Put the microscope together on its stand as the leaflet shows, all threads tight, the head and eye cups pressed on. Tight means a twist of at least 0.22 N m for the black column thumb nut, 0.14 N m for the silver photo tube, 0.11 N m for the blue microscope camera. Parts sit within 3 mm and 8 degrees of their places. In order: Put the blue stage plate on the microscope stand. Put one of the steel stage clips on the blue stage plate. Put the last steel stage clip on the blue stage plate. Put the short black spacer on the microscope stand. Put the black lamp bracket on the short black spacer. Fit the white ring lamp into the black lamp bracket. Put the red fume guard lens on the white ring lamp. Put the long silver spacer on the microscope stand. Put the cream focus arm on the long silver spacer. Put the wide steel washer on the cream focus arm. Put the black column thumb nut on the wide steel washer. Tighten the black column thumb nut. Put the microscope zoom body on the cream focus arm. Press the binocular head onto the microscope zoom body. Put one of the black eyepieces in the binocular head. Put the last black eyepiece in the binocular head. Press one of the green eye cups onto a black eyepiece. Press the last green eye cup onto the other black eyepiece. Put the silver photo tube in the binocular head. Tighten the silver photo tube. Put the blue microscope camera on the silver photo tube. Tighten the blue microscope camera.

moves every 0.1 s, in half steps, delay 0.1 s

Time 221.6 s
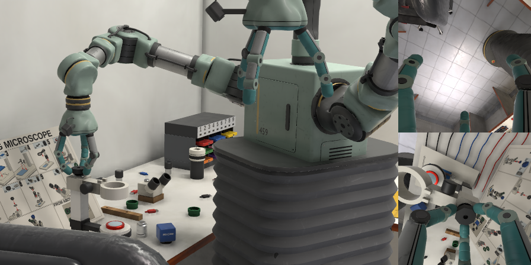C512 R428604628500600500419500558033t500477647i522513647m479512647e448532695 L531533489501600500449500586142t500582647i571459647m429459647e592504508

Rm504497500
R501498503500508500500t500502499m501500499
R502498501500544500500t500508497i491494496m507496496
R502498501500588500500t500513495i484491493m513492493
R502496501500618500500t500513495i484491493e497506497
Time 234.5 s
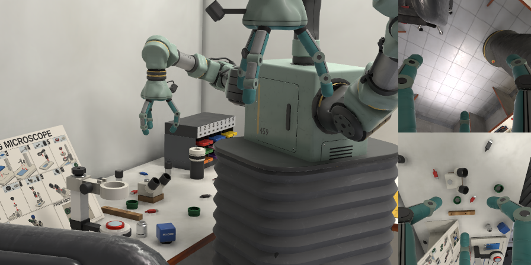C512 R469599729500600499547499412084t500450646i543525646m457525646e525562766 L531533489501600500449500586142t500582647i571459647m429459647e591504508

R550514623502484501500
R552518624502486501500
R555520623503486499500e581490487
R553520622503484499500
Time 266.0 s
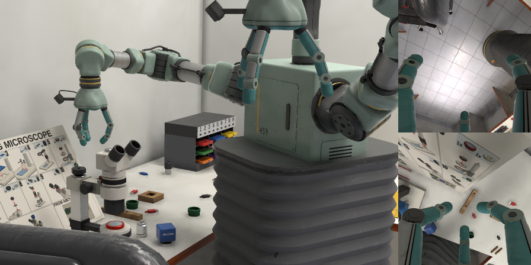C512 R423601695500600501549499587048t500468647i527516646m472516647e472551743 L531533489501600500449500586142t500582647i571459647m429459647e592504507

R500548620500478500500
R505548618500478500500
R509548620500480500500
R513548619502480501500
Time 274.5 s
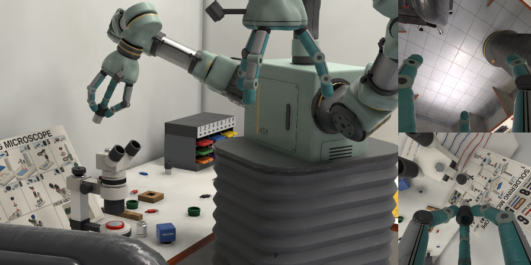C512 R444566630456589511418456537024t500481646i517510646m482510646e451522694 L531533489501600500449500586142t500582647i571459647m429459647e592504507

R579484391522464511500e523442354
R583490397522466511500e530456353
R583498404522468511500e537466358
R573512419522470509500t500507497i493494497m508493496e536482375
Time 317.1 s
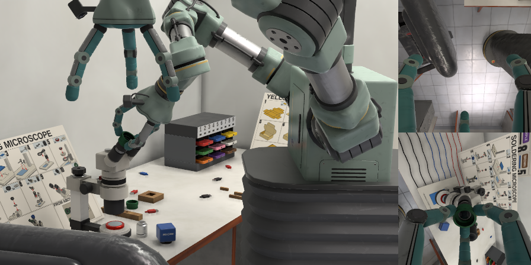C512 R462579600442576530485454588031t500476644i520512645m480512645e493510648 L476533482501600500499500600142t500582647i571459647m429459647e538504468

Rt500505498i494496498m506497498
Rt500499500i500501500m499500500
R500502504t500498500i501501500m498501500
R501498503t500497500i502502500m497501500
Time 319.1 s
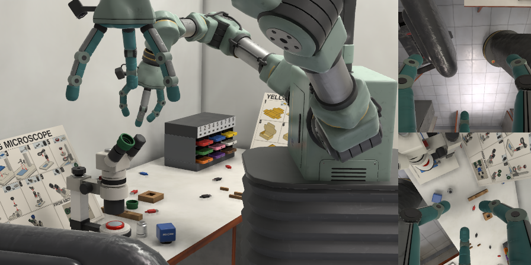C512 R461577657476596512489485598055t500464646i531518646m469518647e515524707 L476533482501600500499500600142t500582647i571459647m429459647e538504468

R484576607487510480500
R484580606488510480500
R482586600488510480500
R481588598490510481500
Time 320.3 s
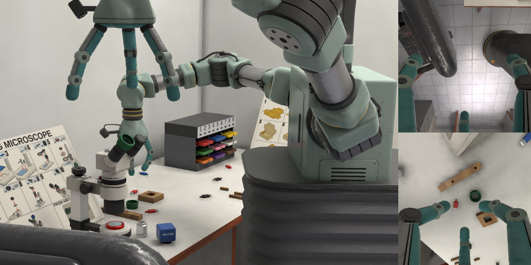C512 R452627708500600500500500600055t500464646i531518646m469518647e520552718 L476533482501600500499500600142t500582647i571459647m429459647e538504468

R494570532
R496554522
R498530510
hold
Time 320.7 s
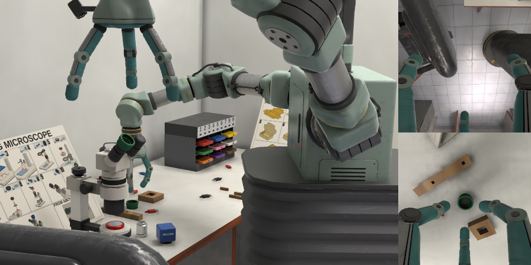C512 R450642715500600500500500600055t500464646i531518646m469518647e517560717 L475533482501600500499500600142t500582647i571459647m429459647e538504468

hold
hold
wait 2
R503496497
R504496495
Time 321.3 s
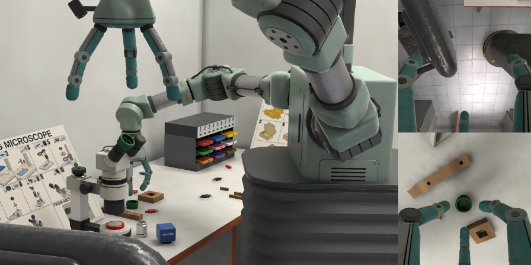C512 R450643715500600500500500600055t500464646i531518646m469518647e517561716 L476533482501600500499500600142t500582647i571459647m429459647e538504468

hold
hold
hold
R502516501
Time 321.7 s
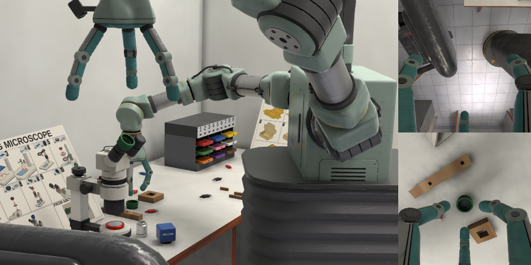C512 R450643715500600500500500600055t500464646i531518646m469518647e517561717 L476533482501600500499500600142t500582647i571459647m429459647e538504468

R502536501
R504548500
R503544499t500503500i497498500m503498500
R503536499t500505499i494496499m506496499
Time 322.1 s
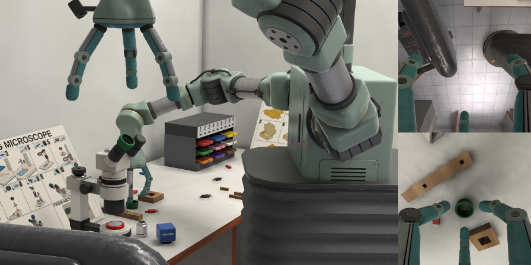C512 R450650715500600500500500600055t500464646i531518646m469518647e516564716 L476533482501600500499500600142t500582647i571459647m429459647e538504468

R503528497t500503500i498499500m502499500
R503516497t500507499i492495498m508495498
Rt500499501i501501501m499501501
hold
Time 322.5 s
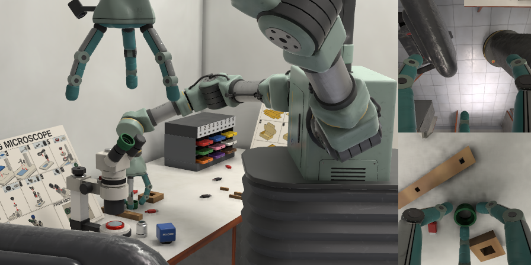C512 R450655715500600500500500600042t500470646i525514645m475514646e515567715 L476533482501600500499500600142t500582647i571459647m429459647e538504468

Rt500499501i502501501m499501501
Rt500505499i495497499m505497499
Rt500503500i498499500m502499500
Rt500505498i493496498m507496498
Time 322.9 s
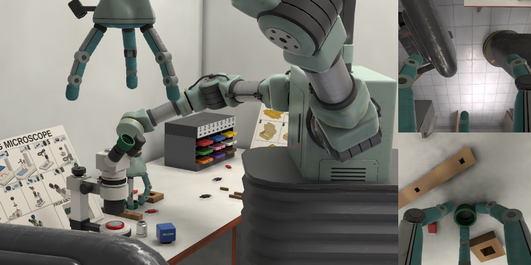C512 R450655715500600500500500600041t500471646i525514646m476514646e515567715 L476533482501600500499500600142t500582647i571459647m429459647e538504468

Rt500503500i498499500m503498500
Rt500504500i497498500m504498500
Rt500498501i501501501m499500501
R502498501t500506498i491495496m509495496
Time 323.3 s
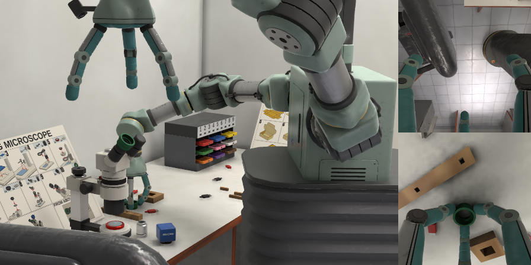C512 R450655715500600500500500600035t500474646i522513646m479513646e515567715 L476533482501600500499500600142t500582647i571459647m429459647e538504468

Rt500514494i481489490m519489490
Rt500520491i475486486m525485485
Ri477487487m523486486
hold
R503496499
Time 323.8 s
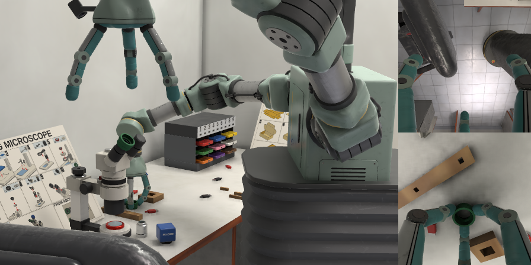C512 R450655715500600500500500600031t500475646i520511645m480511645e515567714 L476533482501600500499500600142t500582647i571459647m429459647e538504468

R503492499
R503486499
R502478501
R503474499
R503478499
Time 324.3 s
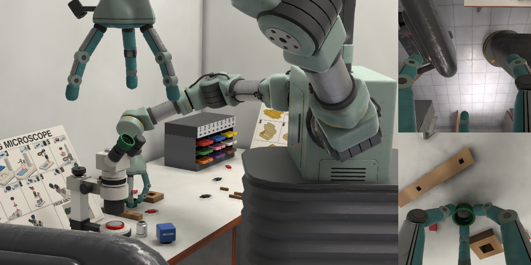C512 R450653715500600500500500600031t500475646i520511645m480511645e515566715 L476533482501600500499500600142t500582647i571459647m429459647e538504468

hold
hold
hold
R504474491501500503500
R508446480502498505500
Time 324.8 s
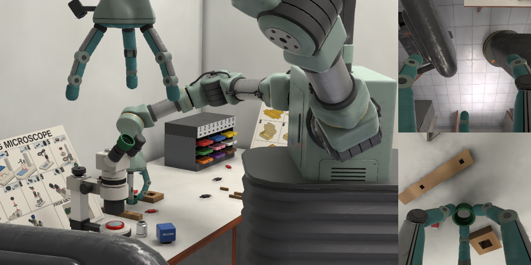C512 R450651715500600500500500600031t500475646i520511645m480511645e516565715 L476533482501600500499500600142t500582647i571459647m429459647e538504468

R513414462503498508500
R519398445505500510500
R521390431504500512500
R524390423503500514500
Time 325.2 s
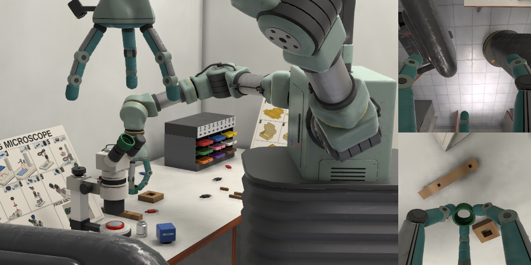C512 R451639709495600502499498600031t500475646i520511645m480511645e521558719 L476533482501600500499500600142t500582647i571459647m429459647e538504468

R525392420503498514500
R526392418505500515500
R527394416506500513500
R528394412506500513500
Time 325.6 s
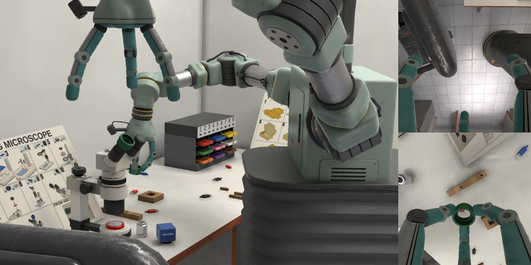C512 R455620695486599504499495600031t500475646i520511645m481511645e527550723 L476533482501600500499500600142t500582647i571459647m429459647e538504468

R530398408504498512500
R530400407504498512500
R528404406504500512500
R527406403505500515500
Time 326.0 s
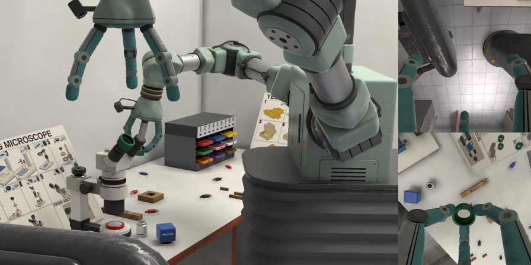C512 R460601679478597507499492600031t500475646i520511645m481511645e527543721 L476533482501600500499500600142t500582647i571459647m429459647e538504468

R527410399505500515500e460438459
R527416394506498513500e453434449
R529422389504498512500e449432439
R530430385504498512500
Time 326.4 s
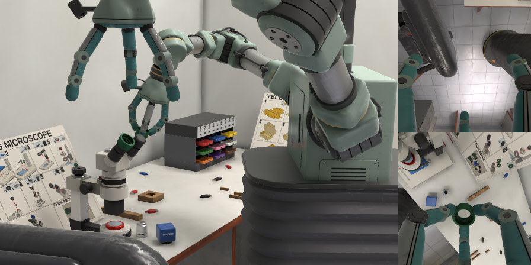C512 R464585662469594511499489599031t500475646i520511645m481511645e520532715 L476533482501600500499500600142t500582647i571459647m429459647e538504468

R531438383503500514500
R532444379505500515500
R531452377505500515500
R529460376506498513500t500519491m523488487
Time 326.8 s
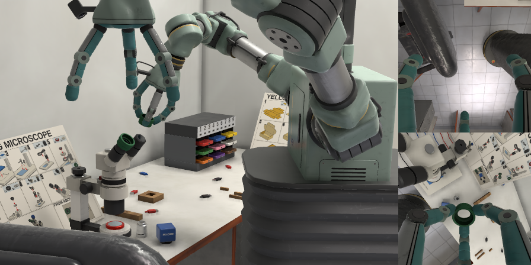C512 R469574641460591513500486599031t500475646i520511645m481511645e510520701 L476533482501600500499500600142t500582647i571459647m429459647e538504468

R524478385504498512500
R520492400503500510500
R510510425501500509500
R501516449502500507500t500513494i485490492m516491492
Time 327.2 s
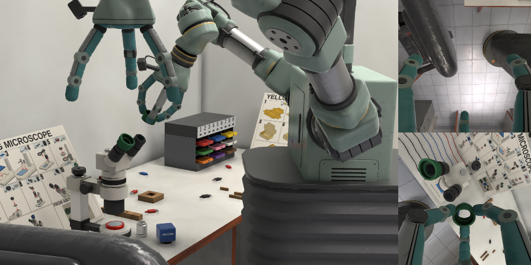C512 R474569619453587516501483598031t500475645i520511645m481511645e501511680 L476533482501600500499500600142t500582647i571459647m429459647e538504468

R498514473t500512495i486491493m515491493
hold
Ri485491493
hold
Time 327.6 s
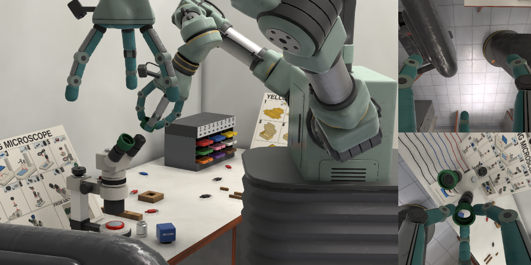C512 R473571612451585517502482598031t500475645i520511645m481511645e497511672 L475533482501600500499500600142t500582647i571459647m429459647e538504468

hold
hold
hold
R502498505
R502500505
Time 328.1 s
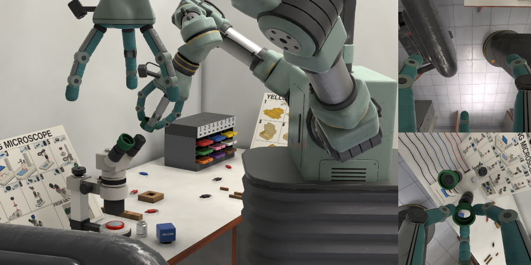C512 R473571612451585516501482598031t500475645i520511645m481511645e497511672 L476533482501600500499500600142t500582647i571459647m429459647e538504468

R502500505
hold
hold
R495510507
R488522508502502501500
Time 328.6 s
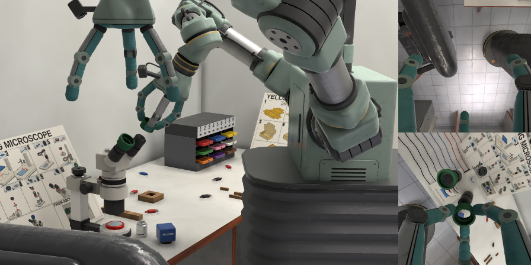C512 R473572613451585516501482598031t500475645i520511645m481511645e497511672 L476533482501600500499500600142t500582647i571459647m429459647e538504468

R485528511
R486522509
R490514509
R495510507
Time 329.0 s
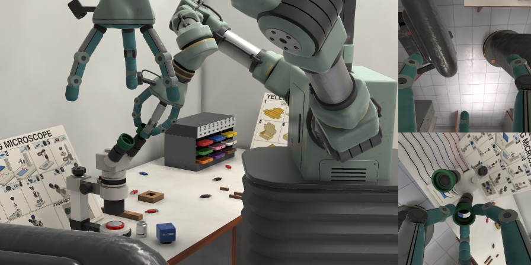C512 R471576614451585518502481598031t500475645i520511645m481511645e496514673 L476533482501600500499500600142t500582647i571459647m429459647e538504468

R499506502
R503504497
R505502493502500501500
R507504494505502504500
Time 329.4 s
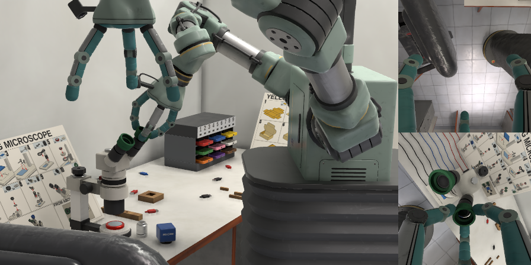C512 R470578614451585518502481598031t500475645i520511645m481511645e495515673 L476533482501600500499500600142t500582647i571459647m429459647e538504468

R504504495510504508500
R503504497515506510500
R503504499519508512500t500514494i483491492m516490492
R500504500517508511500t500516493i480489490m518488490
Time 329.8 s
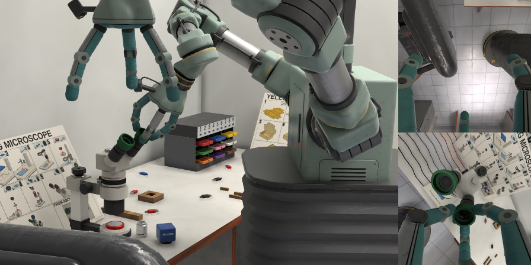C512 R470578613448582523505476597031t500475645i521511645m481511645e494513667 L476533482501600500499500600142t500582647i571459647m429459647e538504468

R496508505512504509500t500518492i478488488m520487488
R492510510t500513495i485491493m514491493
R494510510m515491493
Rt500513494i484489492m516490492
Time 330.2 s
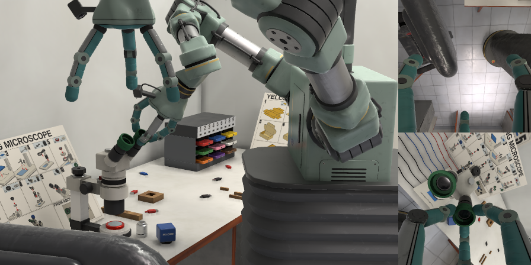C512 R469580613444577532510468594031t500476645i520512645m480511645e494511661 L476533482501600500499500600142t500582647i571459647m429459647e538504468

Rt500515493i481488490m519489490
Rt500518492i479487488m521487488
Rt500518491i477486487m522487487
hold
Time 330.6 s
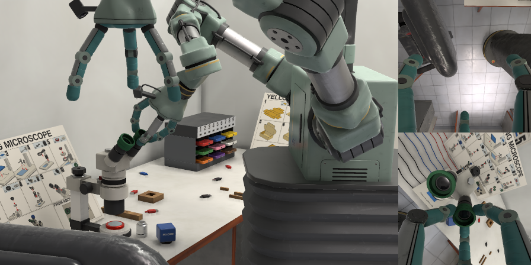C512 R469580614444577531510468594031t500476645i520512645m481511645e494511661 L476533482501600500499500600142t500582647i571459647m429459647e537504468

Rt500518492i478486487
R499502504
R503494499501502498500
R509488495501504496500
R509486495
hold
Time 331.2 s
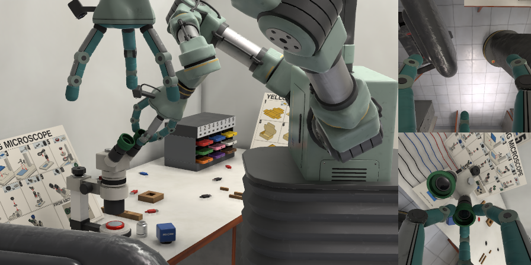C512 R469579613445577533510468594031t500476645i520511645m481511645e494510660 L475533482501600500499500600142t500582647i571459647m429459647e537504468

Rt500516493i481488490m519489490
Rt500512495i485491493m514491493
hold
hold
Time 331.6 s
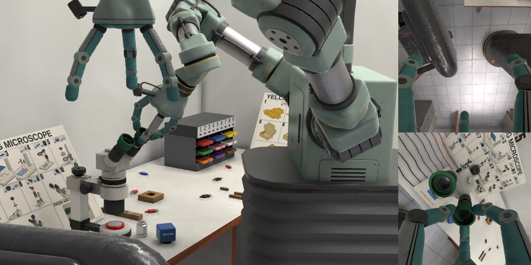C512 R470578613446577533511467594031t500475645i520511645m481511645e494510659 L476533482501600500499500600142t500582647i571459647m429459647e538504468

R496506505m515491493
R493512508498498499500t500510496i488493495m511493495
R494512509t500503499i496497499m504498499
R498506506498500499500t500499500i501500500m499500500
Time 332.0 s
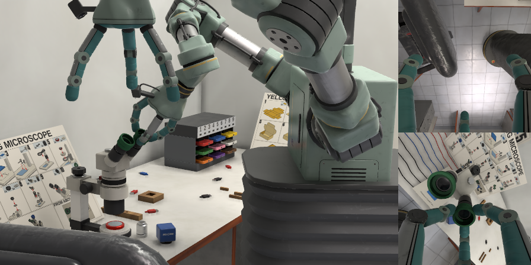C512 R469580613446578533510468594032t500475645i520512645m480511646e494510660 L476533482501600500499500600142t500582647i571459647m429459647e538504468

Rt500497500i502501500m499501500
R501500503t500496500i503501500m498501500
R513482499t500496500i503501500m497502500
R527458491i504502500m495503500
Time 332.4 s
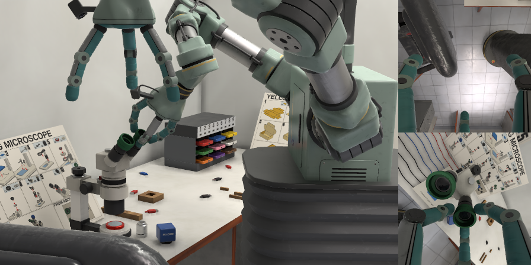C512 R469580613446578532511468594038t500472645i523513646m478513646e494511660 L475533482501600500499500600142t500582647i571459647m429459647e538504468

R540430492497498492500m496502500
R544412502491498486500t500499501i503502501e534466535
R529408535485500477500t500499501m498501501
R508422572484500474500t500499501
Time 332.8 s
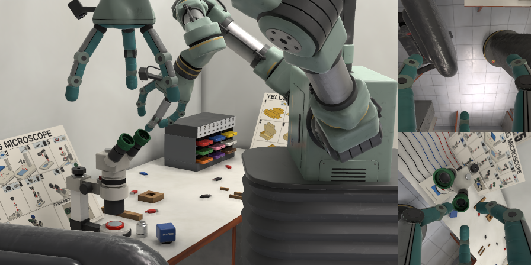C512 R475568612450582529508471595045t500469646i527515646m474515646e498505662 L476533482501600500499500600142t500582647i571459647m429459647e538504468

R489466599483500472500
R479514608483500472500t500499500
R476558600485500473500
R474582589485500473500
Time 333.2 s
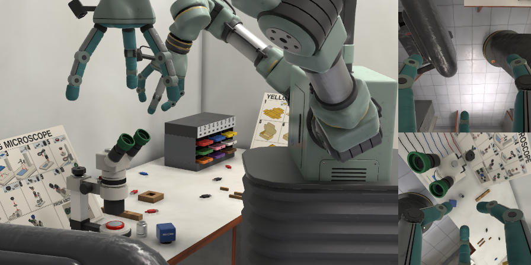C512 R474564629465592520504480598047t500468646i527516647m473516647e506508683 L476533482501600500499500600142t500582647i571459647m429459647e538504468

R477596575485500473500
R480604567484500474500
R481610559484500474500
R479612554484500474500
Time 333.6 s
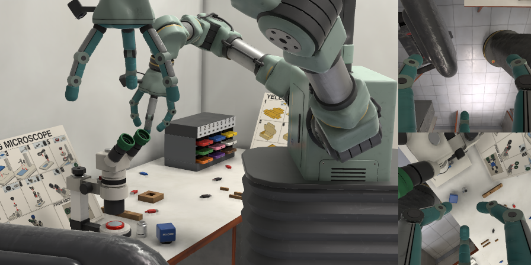C512 R469582642481598511501489599048t500468646i527516647m473516647e507523699 L476533482501600500499500600142t500582647i571459647m429459647e538504468

R480616546484500474500
R483618543485500477500
R488618536490500483500
R489618532493500491500
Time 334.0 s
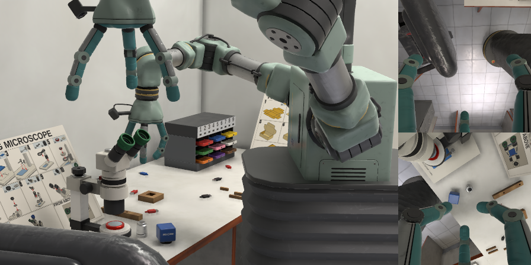C512 R466603650497600502500498600048t500468646i527516647m473516647e507539706 L476533482501600500499500600142t500582647i571459647m429459647e538504468

R492618527
R495618524
R497606518
R499592514
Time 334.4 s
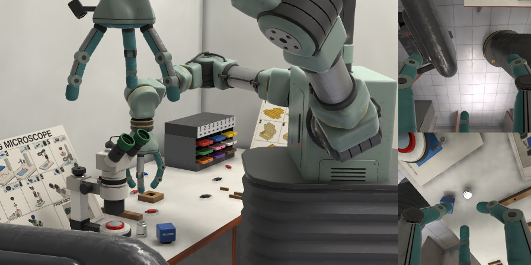C512 R464625654501600500500500600048t500468646i527516647m473516647e507551708 L476533482501600500499500600142t500582647i571459647m429459647e538504468

R499568508
R500550504
R499526502
R502510501
